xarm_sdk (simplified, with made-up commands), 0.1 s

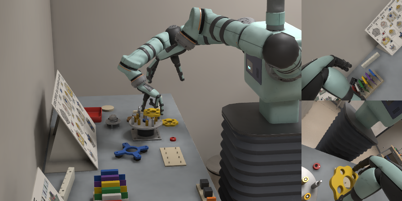R 431 -154 149, -1 1 -100, -83 56 1, 50, tips 13 -5 105, 12 79 106, 6 38 52. L 437 240 405, 0 0 -100, -100 0 0, 81, tips 13 10 103, 18 -89 104, 3 -90 105. Base. Camera 645 1689 859, -10 -94 -34, -99 11 0
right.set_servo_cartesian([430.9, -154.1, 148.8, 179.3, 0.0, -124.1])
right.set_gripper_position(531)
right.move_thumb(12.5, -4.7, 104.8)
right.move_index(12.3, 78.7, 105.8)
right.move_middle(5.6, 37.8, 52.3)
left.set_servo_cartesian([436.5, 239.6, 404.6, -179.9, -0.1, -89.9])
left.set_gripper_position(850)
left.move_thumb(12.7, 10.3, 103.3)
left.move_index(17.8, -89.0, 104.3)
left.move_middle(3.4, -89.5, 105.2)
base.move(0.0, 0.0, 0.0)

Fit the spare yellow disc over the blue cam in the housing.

right.set_servo_cartesian([432.1, -160.9, 148.4, 179.3, -0.1, -129.6])
right.set_gripper_position(371)
right.move_thumb(12.5, 2.7, 106.1)
right.move_index(12.4, 70.8, 106.3)
right.move_middle(5.6, 37.8, 52.2)
left.set_servo_cartesian([437.0, 240.4, 404.2, -179.8, 0.0, -89.9])
